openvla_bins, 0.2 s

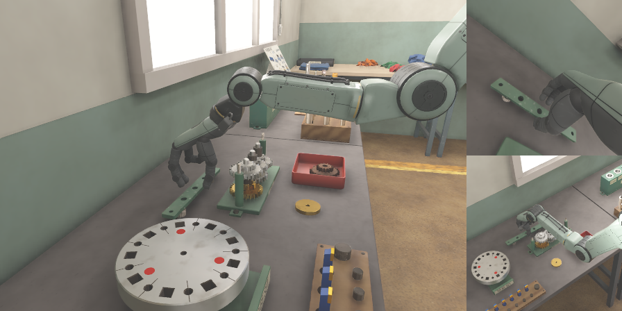R -94 60 804, 1 93 37, -95 -11 30, 43, tips 20 25 149, 31 87 150, 8 87 150, -14 48 80. Base. Camera 395, -1 -93 -37

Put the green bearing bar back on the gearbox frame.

128 137 131 128 129 128 96 128 128 128 128 128 128 128 128 128 128 128 128 128 128 128
